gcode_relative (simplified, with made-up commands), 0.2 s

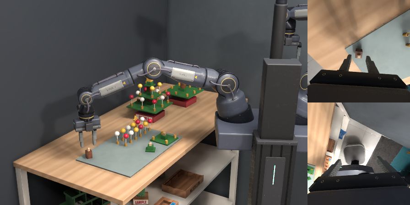R 357 -118 361, 0 0 -100, 0 -100 0, 110. L -108 802 77, 0 0 -100, 45 -89 0, 45. Base. Camera -1916 367 962, 93 7 -35, 8 -100 0

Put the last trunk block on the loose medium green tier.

T2 G91 G1 X-0.7 Y-0.2 Z-19.9
